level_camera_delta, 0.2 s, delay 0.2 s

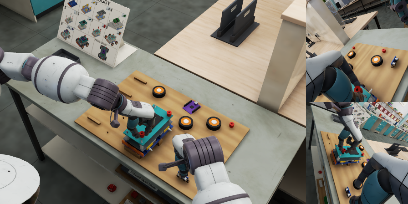R 84 914 594, 0 100 0, -11 0 99, 13, tips 21 34 153, 23 81 155, 8 54 93. L -42 984 785, 1 100 -1, -92 1 -40, 6, tips 21 -37 154, 24 -71 155, 9 -56 79. Base. Camera 1905, 0 72 69, 100 0 0

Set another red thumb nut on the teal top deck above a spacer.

R500500500500500500499t500500500i500500500m500500500 L500516499499500500494t501489497i501509497m500500500 B500500500
